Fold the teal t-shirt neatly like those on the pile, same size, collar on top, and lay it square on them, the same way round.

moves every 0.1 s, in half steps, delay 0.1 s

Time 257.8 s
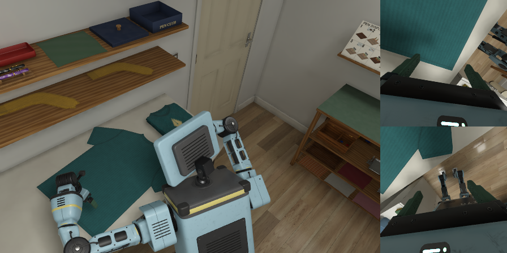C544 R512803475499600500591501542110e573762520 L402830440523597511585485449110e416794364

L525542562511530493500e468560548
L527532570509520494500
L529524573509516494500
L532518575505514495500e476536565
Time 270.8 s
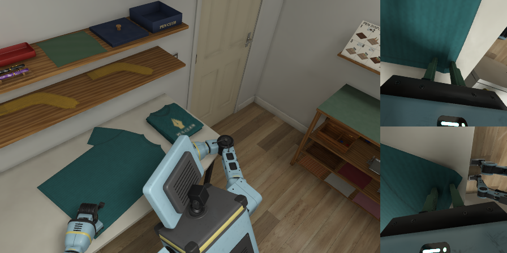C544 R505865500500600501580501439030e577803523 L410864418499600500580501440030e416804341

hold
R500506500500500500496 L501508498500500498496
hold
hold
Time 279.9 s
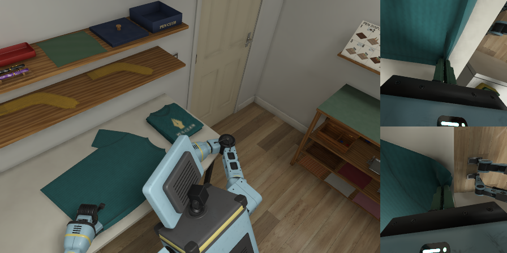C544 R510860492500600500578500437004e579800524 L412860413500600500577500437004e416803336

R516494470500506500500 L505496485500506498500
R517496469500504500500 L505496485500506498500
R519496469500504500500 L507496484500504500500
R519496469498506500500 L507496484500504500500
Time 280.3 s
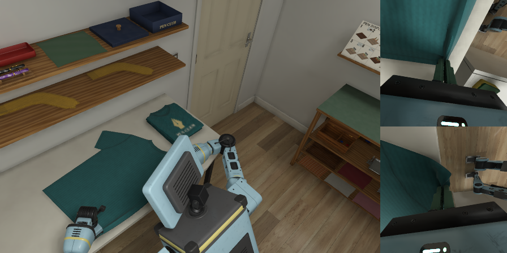C544 R513859485500600501575500434004e579800523 L413859410501600500575499434004e417803333

R519496467498506500500e500488498 L507498484500506500500
R519498467500504498500e498490500 L507498484500506500500
R519498465500504498500e492498500 L509498484500506500500
R520500464500506498500e492500500 L508500482e504504483
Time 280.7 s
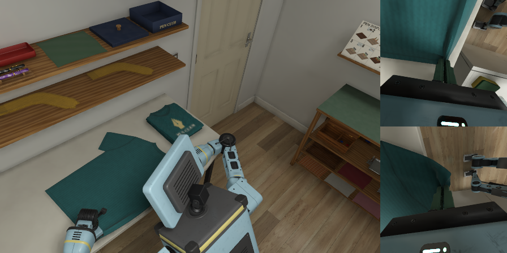C544 R517858478500600500572500431004e579799523 L415858406501600500572500431004e418803329

R522498464500506500500e494498499 L506498482500504500500
R522496462500504500500e492496500 L506496482500506500500
R523500460500504500500e487498499 L508502480500506498500
R523498460500506500500e487494499 L508498482500506500500
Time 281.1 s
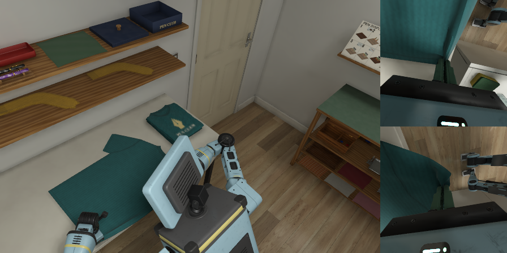C544 R522858469500600500570500428004e576798523 L416858402501600500570499428004e419803325

R522500462e483494496 L506498482500506500500
R513502476500502498500 L506500488
R504502493
hold
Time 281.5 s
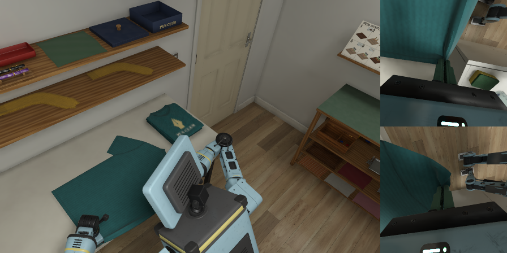C544 R525858464500600500568500427004e574797523 L417858400501600500568499426004e420803322

hold
hold
hold
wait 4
R493474506 L498496500
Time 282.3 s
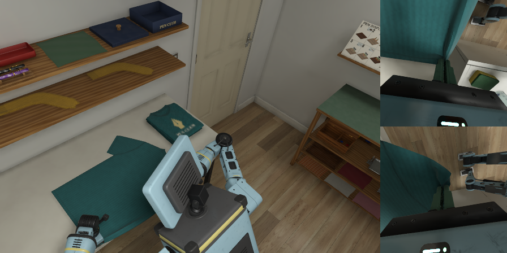C544 R525858464501600500568500427004e574797523 L417858400501600500568499426004e420803322

R485450514 L495494503
R480442521500500502500 L493490506499500502500
R476446522 L493490506
R475450524 L494490508
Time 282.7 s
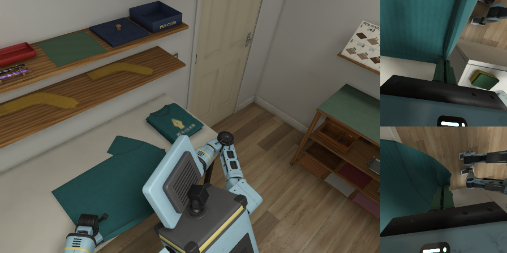C544 R522848468499600500568500427004e576792522 L416856400500600499568500427004e420802324

R473454527 L492490510
R472454529e501476496 L490486511
R470456532e499474494 L488486511500498500500
R467458534 L488486511
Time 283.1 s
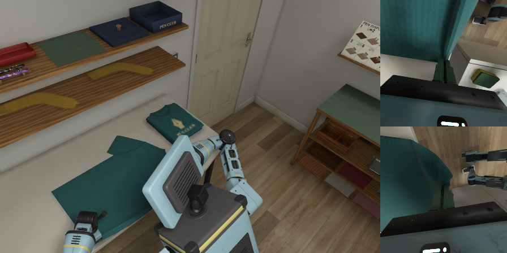C544 R516838474500600500568500427004e576787521 L414854402500600499568500427004e419801326

R464464537 L489488513
R464470537 L489490513
R462476540 L487492513
R461480542 L485494516
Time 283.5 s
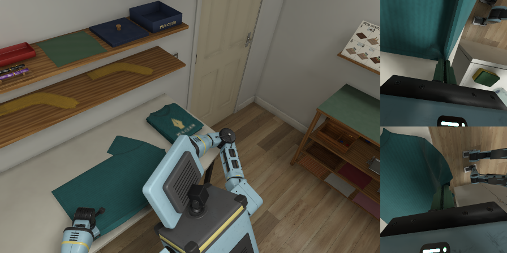C544 R508830482500600500568500427004e573785520 L412851405500600499569499427004e418800329

R459482543 L483494516
R459484543 L485494516
R457488543 L485496516
R457492545 L483498516
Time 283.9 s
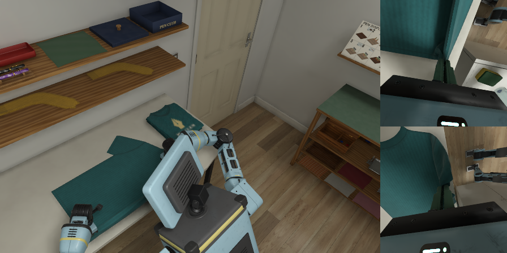C544 R499826491500600500568500427004e568785519 L409850409500600499569499427004e417800333

R457498545e473496492 L483500516
R457504545e478498493 L485502516
R457508545 L485502516
R457512545 L485504516
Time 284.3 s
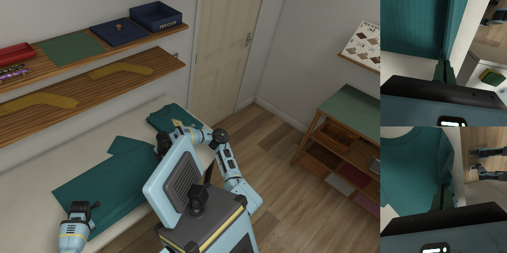C544 R490826501500600500568500427004e562786518 L405850412500600499569499427004e417800337

R457516543 L484506518500502502500
R459520543 L483508516
R461522542 L487508515
R462524542 L487508515e498498517
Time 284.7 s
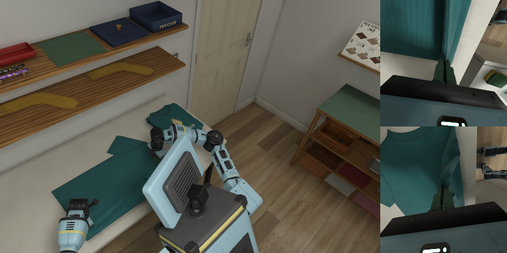C544 R481830511500600500568500427004e555788516 L402851416500600499568500427004e416801341

R462530540 L487510515e498494519
R464536537 L487514513
R465540535 L487516513
R472548529 L490518509
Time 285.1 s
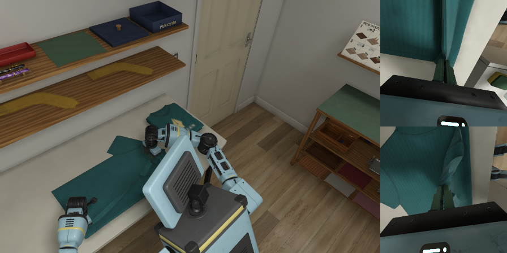C544 R473837520500600500568500427004e548792513 L399854419500600500568500427004e416800344

R475548524 L492516508
R480550519 L495516505
R481554517 L497516503
R487560513 L496518501
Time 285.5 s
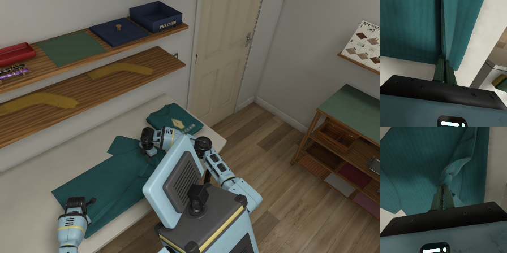C544 R468848525500600500568500427004e542798511 L397857421500600500568500427004e415802346

R490558509 L496518501
R495536503
R498512500 L500502500
R500500500
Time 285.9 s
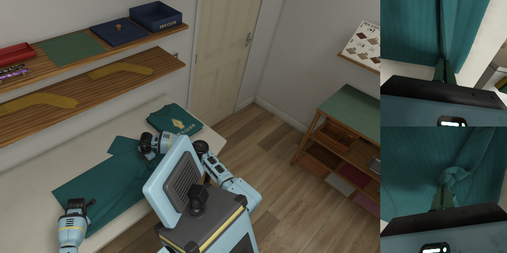C544 R466858526500600500568500427004e541802510 L397860421500600500568500427004e415803346

hold
hold
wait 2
R500508500498500500500 L502504500
R500520500 L502508500
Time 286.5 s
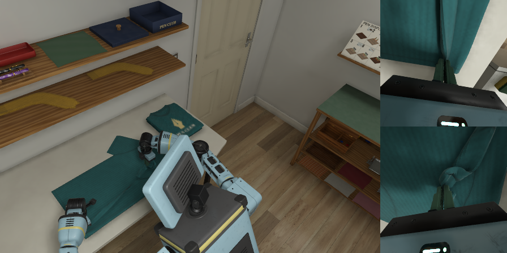C544 R466858526500600500568500427004e541803510 L397860421500600500568500427004e415803346

R501524498 L502508500500500498500
R501522498500502500529 L500508500500500498529
R500514500
hold
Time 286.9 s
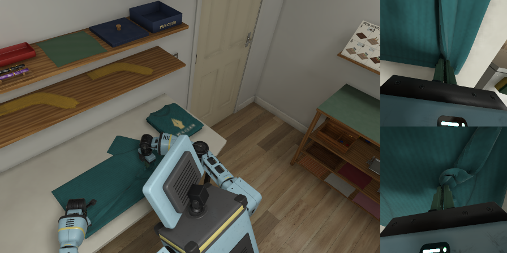C544 R466863526500600500568500426004e541805510 L397862421500600500568499427018e415804346

hold
hold
hold
hold
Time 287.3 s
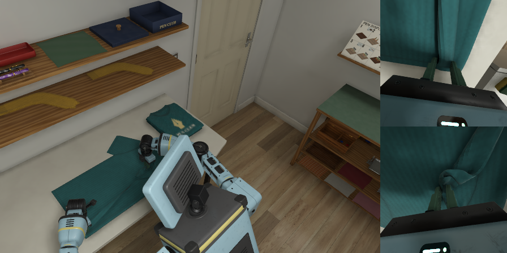C544 R466863526500600500568500426027e541805510 L397862421500600500568499427033e415804346

hold
hold
hold
R490500509506498507500 L492500510508500506500
R478500520513498513500 L484498520515500513500
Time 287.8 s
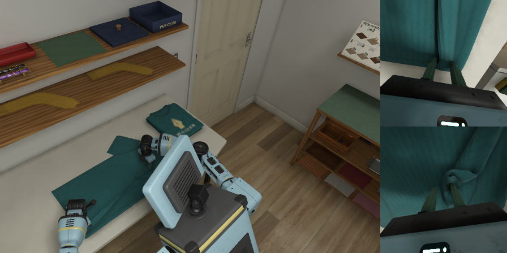C544 R465863527498600501568502427033e541805510 L396862422499600502568502427033e415804346

R473498525516500515500 L479498523516500515500
R473498527515500513500 L477498524516500515500
R473500527513500513500 L477498524516500515500
R473498527514500515500 L479498523515500513500
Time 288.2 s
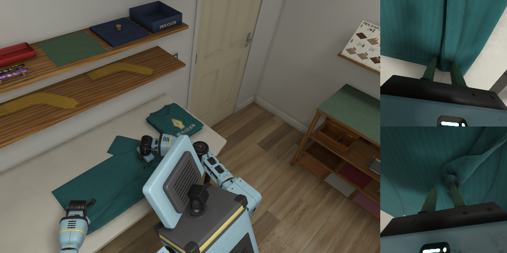C544 R460863532488598512567517428033e541805510 L392861427487598513567518428033e415805344

R474498529513500513500 L479498523513500511500
R474498529511500510500 L477498524511500510500
R473500527510500508500 L477498524511500510500e498496511
R473498527510500508500 L479498523510500508500
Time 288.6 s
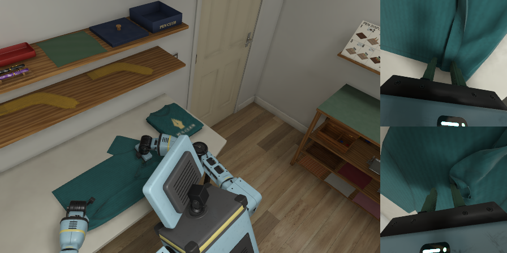C544 R454862539480596521566529430033e539805509 L387861432480596522565530430033e415805345

R475494524508500508500 L480494521508500508500
R478490521508500508500 L482492519508500508500
R482484519508500508500 L484482518508500506500
R484474518506500507500 L485472516506500507500
